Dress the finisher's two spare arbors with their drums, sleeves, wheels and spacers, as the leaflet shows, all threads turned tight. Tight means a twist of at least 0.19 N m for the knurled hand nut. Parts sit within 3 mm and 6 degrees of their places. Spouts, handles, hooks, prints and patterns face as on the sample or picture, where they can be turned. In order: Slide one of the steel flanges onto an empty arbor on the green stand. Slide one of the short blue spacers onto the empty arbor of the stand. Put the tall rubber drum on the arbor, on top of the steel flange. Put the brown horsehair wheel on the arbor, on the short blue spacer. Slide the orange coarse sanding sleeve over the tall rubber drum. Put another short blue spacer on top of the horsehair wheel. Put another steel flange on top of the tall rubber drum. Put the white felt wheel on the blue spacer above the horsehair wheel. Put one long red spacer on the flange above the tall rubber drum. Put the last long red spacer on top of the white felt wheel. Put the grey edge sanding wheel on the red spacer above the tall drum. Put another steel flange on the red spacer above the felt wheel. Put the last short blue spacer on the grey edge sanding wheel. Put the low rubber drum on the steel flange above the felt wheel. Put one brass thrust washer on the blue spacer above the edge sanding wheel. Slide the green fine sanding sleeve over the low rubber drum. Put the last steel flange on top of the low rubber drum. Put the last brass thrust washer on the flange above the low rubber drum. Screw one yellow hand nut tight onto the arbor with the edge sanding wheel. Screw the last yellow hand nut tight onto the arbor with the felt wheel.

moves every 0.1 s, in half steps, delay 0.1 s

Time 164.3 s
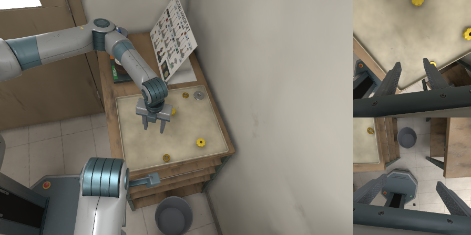C559 R478672277500600500508500400128e467621195 L496724362499600500598501482057e442658428

L564572414
L547562439500494497500
L525542467
hold
L502506499
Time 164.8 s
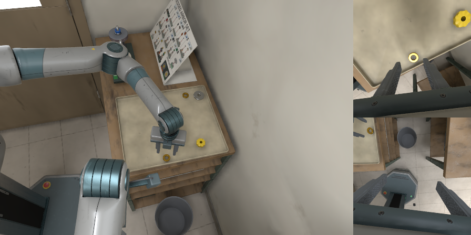C559 R478672277500600500508500400128e467621195 L509737345499600500599501489057e452666409

L498500501499500498500
L498498501
hold
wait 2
L498498504
hold
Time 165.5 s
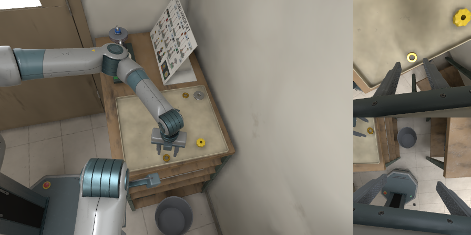C559 R478672277500600500508500400128e467621195 L509738345500600500599500490057e452667409

hold
hold
hold
L497520500500500500486e501504494
L498544501
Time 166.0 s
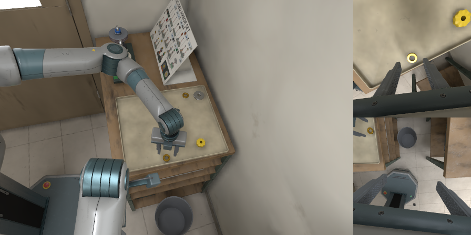C559 R478672277500600500508500400128e467621195 L509739346500600500599500490055e452667409

L497566500
L498570501
L497560500
L498542501
L497524500
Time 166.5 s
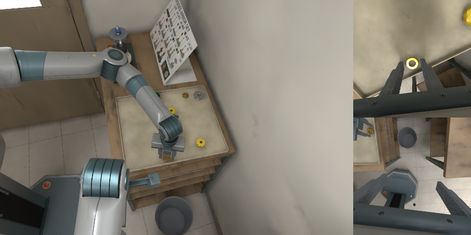C559 R478672277500600500508500400128e467621195 L509751346500600500599500490043e451672407

hold
hold
hold
hold
L498498501500500500482
hold
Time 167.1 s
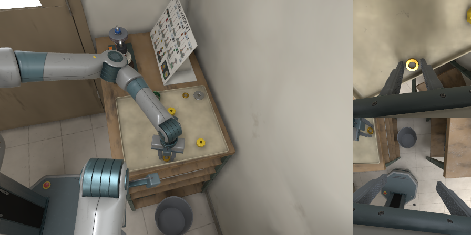C559 R478672277500600500508500400128e467621195 L509753346500600500599500490043e451674407

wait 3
L497498500500500500492
L497484500
L497458500
L497418502
L495380506e513438518
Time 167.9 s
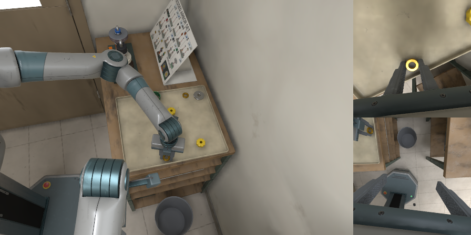C559 R478672277500600500508500400128e467621195 L509751346500600500599500490032e451673407

L488358524500502500500e507422534
L477350546500504500500e495420551
L465360575501506502500
L454376597501508502500
L446392616501510502500
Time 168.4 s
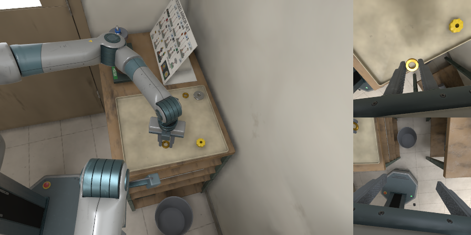C559 R478672277500600500508500400128e467621195 L506725352501600500599499488032e450659417

L441408629501510502500
L438418636500510503500
L435430641500510503500e408456599
L434436644500512500500
L433444645501512502500
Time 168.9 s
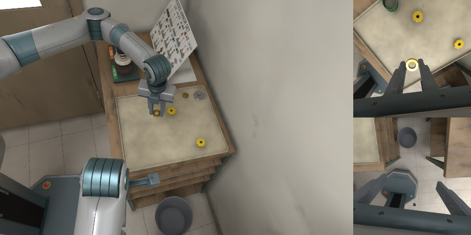C559 R477672277500600500508500400128e467621195 L495705378500600500598500481032e434648438

L433450645501510502500
L431456647501510502500
L432460648500510500500
L430464649500510500500
L430468649501510502500
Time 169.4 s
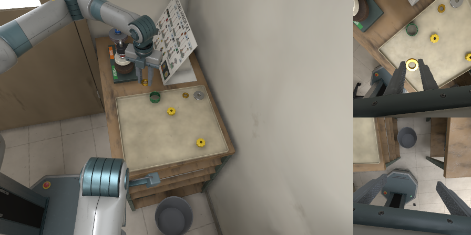C559 R477672277500600500508500400128e467621195 L481695409500600500596500473032e410642455

L430474649501510502500
L430478649501510502500
L430480649503510500500
L432484651502510499500
L432486651502510499500
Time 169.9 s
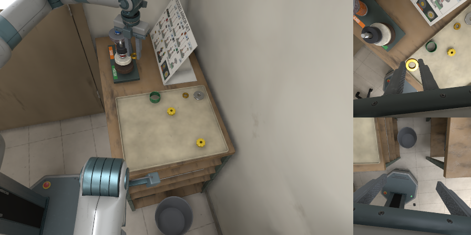C559 R477672278500600500508500400128e467621195 L467690441500600499594500466032e387639464

L430492652502510499500
L429498651503512500500
L429504651503512500500
L430508649503510500500
L432518648503508500500
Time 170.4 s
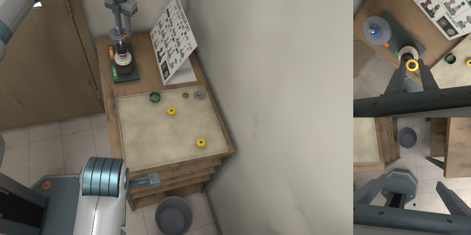C559 R477672278500600500508500400128e467621195 L453689473500600499591500458032e369637467

L433532645503508500500
L440546625
L455558592
L473550554
L486532525
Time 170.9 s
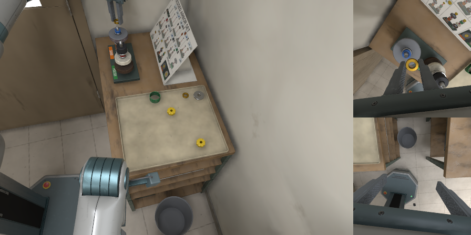C559 R477672278500600500508500400128e467621195 L440697502500600499589500454032e363636467

hold
hold
hold
hold
hold
hold
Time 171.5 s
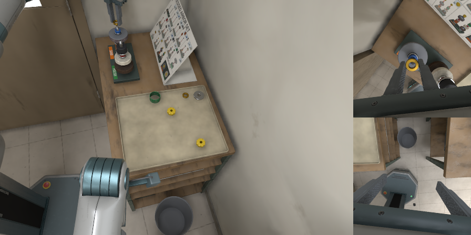C559 R477672278500600500508500400128e467621195 L439701505500600500589500454032e362637467

L501496494
hold
hold
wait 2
L498512497499502498500
L498526497
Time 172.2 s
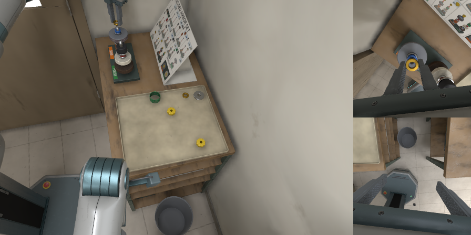C559 R477672278500600500508500400128e467621195 L439701505500600500589500454032e362637467

L496536498
L496538498
L498536497
L498530497
L498518497
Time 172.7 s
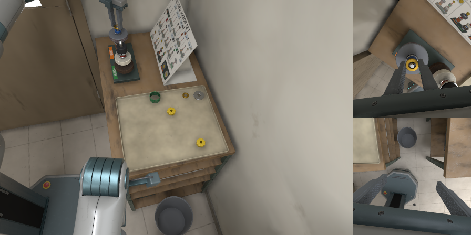C559 R477672278500600500508500400128e467621195 L439708505500600500588500453032e362637467

hold
hold
hold
L499498498500500500533
hold
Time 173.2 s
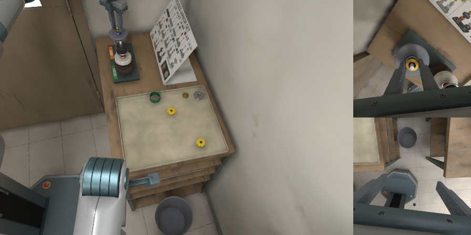C559 R477672277500600500508500400128e467621195 L439711505500600500588500453032e362637467

hold
hold
L498484497
L498462497
L507440483501498502500
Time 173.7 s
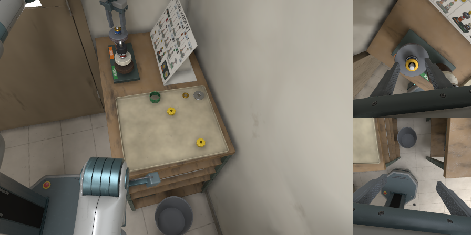C559 R477672278500600500508500400128e467621195 L439710505500600499588500453065e362638467

L525426457501496502500
L548428423501492502500
L566438397500486500500
L577454382500482500500
L583468373500478500500
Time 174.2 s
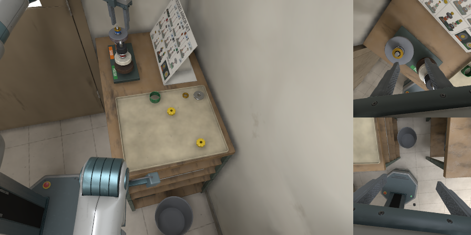C559 R477672277500600500508500400128e467621195 L447697492500600500591500458065e365637467

L584480370500476500500
L585490369500476500500
L585500369499476498500
L585510369499478498500e593516482
L584522370499478498500
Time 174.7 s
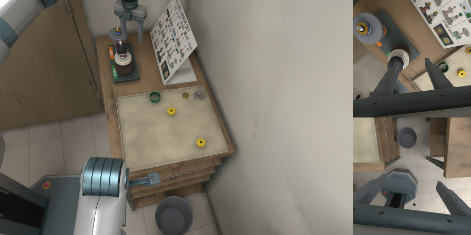C559 R478672278500600500508500400128e467621195 L466695466500600501597500474065e380641465

L583534373499476498500
L578552379500476500500
L574570384500476500500
L567588395499478498500
L557606409499478498500
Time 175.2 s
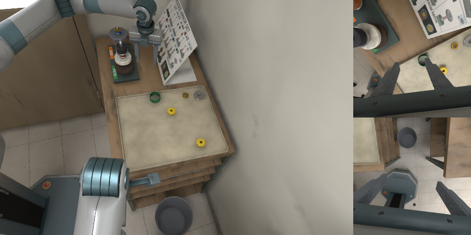C559 R478672277500600500508500400128e467621195 L483705441499600501600501491065e399646460

L545620425499478498500
L533632444499480498500
L520626463500484500500e530552473
L509610479500490500500
L505576489
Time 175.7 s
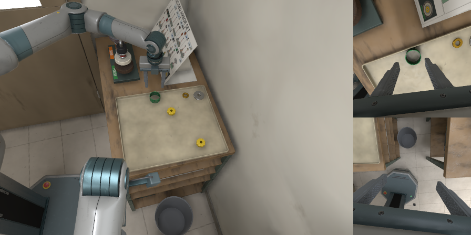C559 R478672278500600500508500400128e467621195 L491731428499600500600501505065e410658453

L500542493500498497500
L499514496
hold
hold
L499498498500500500500
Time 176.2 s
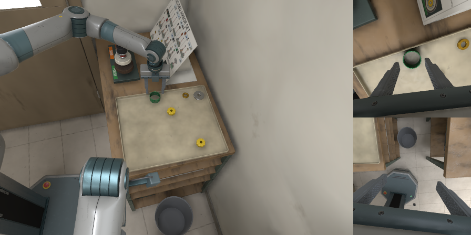C559 R477672277500600500508500400128e467621195 L492738427500600500600500507065e411662452

hold
hold
L497518500
L497540500
L496558498
L499560498
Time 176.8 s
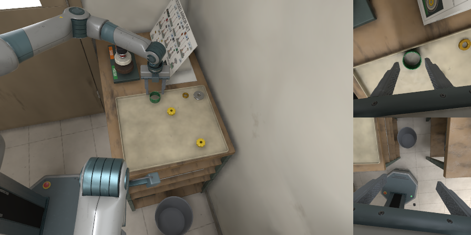C559 R477672277500600500508500400128e467621195 L492741427500600500600500507065e411663451

L498550497
L499536498
L498520497
hold
hold
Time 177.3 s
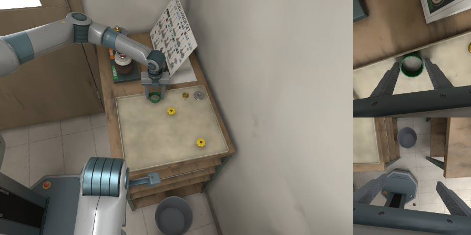C559 R478672278500600500508500400128e467621195 L492752427500600500600500507065e411667450

hold
L499496498500500500483
hold
hold
L499498498
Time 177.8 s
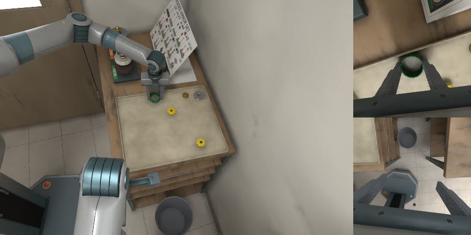C559 R477672277500600500508500400128e467621195 L492752427500600500600500507052e411667450

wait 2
L497492500
L499470498
L497442500
L494400502499506498500e495456516
L484370509500516500500
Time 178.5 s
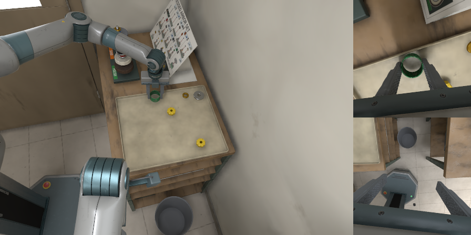C559 R478672278500600500508500400128e467621195 L492748427500600500600500507052e411666450

L470350524500528500500
L454348538498536501500
L438354555498542501500
L427364566498544501500
L415374577501544502500
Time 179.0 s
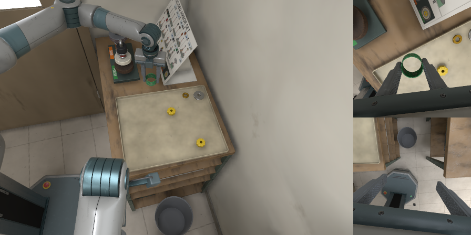C559 R477672277500600500508500400128e467621195 L486720433501600500599499487052e403653457

L408384584501544502500
L401396589501546502500
L396406595501546502500
L391422599501544502500
L391438602501540502500
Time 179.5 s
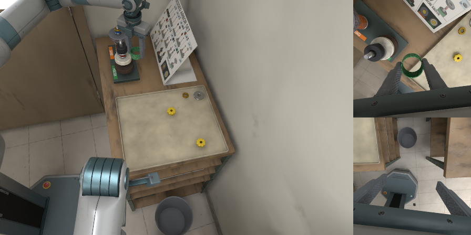C559 R477672277500600500508500400128e467621195 L467696451500600500590500456052e383642465

L406470585498530501500
L428498564500520500500
L457512536
hold
hold
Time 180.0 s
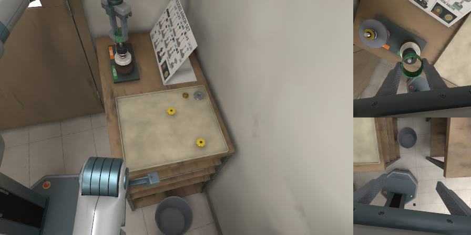C559 R477672278500600500508500400128e467621195 L449691468500600499579499438052e365636467

hold
hold
hold
hold
L498522497
L498544497
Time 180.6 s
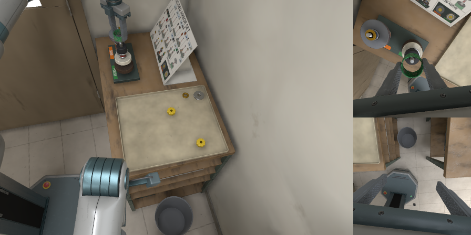C559 R477672278500600500508500400128e467621195 L449691468500600500579500438052e364636467

L496558498
L497552500
L499534498
hold
hold
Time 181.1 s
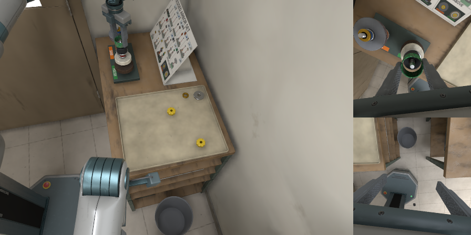C559 R477672278500600500508500400128e467621195 L449701469500600500579500438052e363637467

hold
hold
L496502498
L496508498502502499500
L498512497
L499514498
